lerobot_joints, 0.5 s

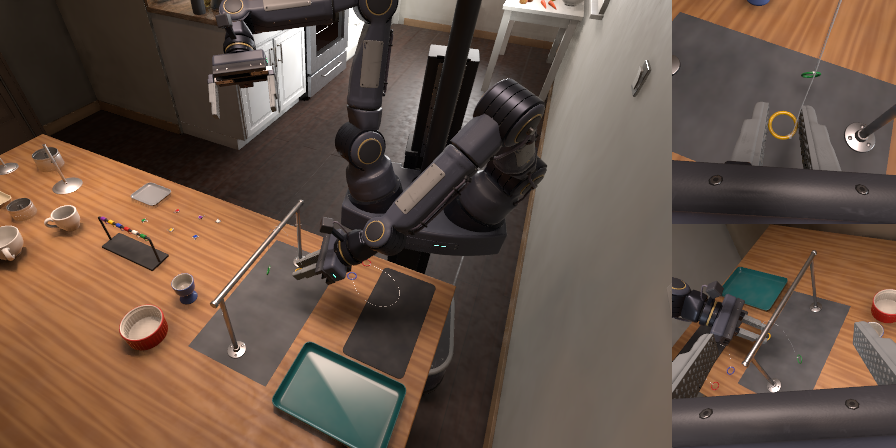R joints 51 -24 -16 101 44 87 93, 270 -419 393, 78 34 -53, 32 -94 -12, 110. L joints -42 56 -5 93 77 26 64, 425 -259 100, 7 -78 -62, -100 -9 0, 24. Torso joints 526. Camera 951 -61 781, -70 -16 -69, -24 97 2
{"right_j1.pos": 50.9, "right_j2.pos": -24.1, "right_j3.pos": -15.5, "right_j4.pos": 100.6, "right_j5.pos": 43.9, "right_j6.pos": 87.1, "right_j7.pos": 92.9, "right_grip.pos": 100, "left_j1.pos": -41.7, "left_j2.pos": 56.0, "left_j3.pos": -4.9, "left_j4.pos": 92.7, "left_j5.pos": 77.2, "left_j6.pos": 25.5, "left_j7.pos": 64.2, "left_grip.pos": 22, "t1.pos": 525.8}

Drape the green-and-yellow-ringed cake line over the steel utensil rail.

{"right_j1.pos": 50.9, "right_j2.pos": -24.2, "right_j3.pos": -15.5, "right_j4.pos": 100.6, "right_j5.pos": 43.9, "right_j6.pos": 87.2, "right_j7.pos": 93.0, "right_grip.pos": 100, "left_j1.pos": -42.2, "left_j2.pos": 57.5, "left_j3.pos": -4.5, "left_j4.pos": 91.6, "left_j5.pos": 78.2, "left_j6.pos": 24.8, "left_j7.pos": 63.8, "left_grip.pos": 17, "t1.pos": 525.2}
